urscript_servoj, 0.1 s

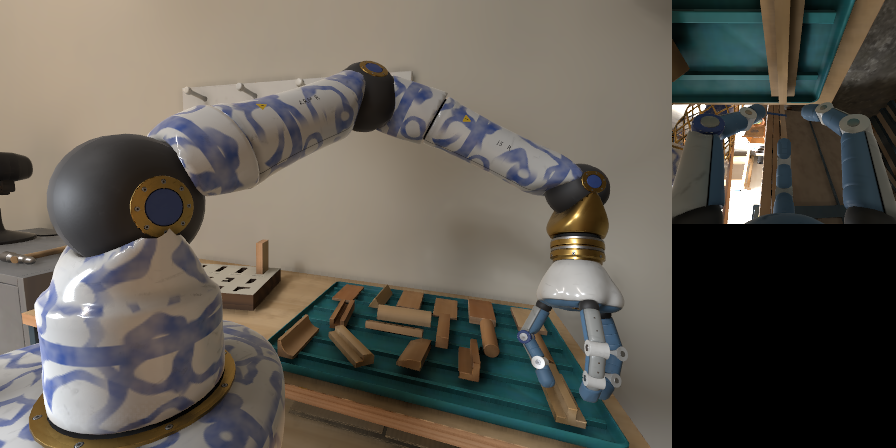R joints 16 62 -56 84 29 68 47, 311 -411 70, -40 -1 -91, -44 -87 20, 48, tips 0 -32 146, 27 16 146, -27 16 146. Torso joints 586. Base. Camera -145 -261 314, 93 35 -15, 35 -93 3
servoj([0.2855, 1.0845, -0.9741, 1.4651, 0.5082, 1.1913, 0.8137])
rq_move(169)
set_thumb([0.000, -0.032, 0.146])
set_index([0.027, 0.016, 0.146])
set_middle([-0.027, 0.016, 0.146])
set_torso([0.586])
set_base([0.000, 0.000, 0.0000])

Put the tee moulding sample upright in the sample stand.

servoj([0.2882, 1.0994, -0.9647, 1.4631, 0.5170, 1.1811, 0.8214])
rq_move(168)
set_index([0.028, 0.016, 0.146])
set_middle([-0.028, 0.017, 0.146])
set_base([0.000, 0.000, -0.0002])
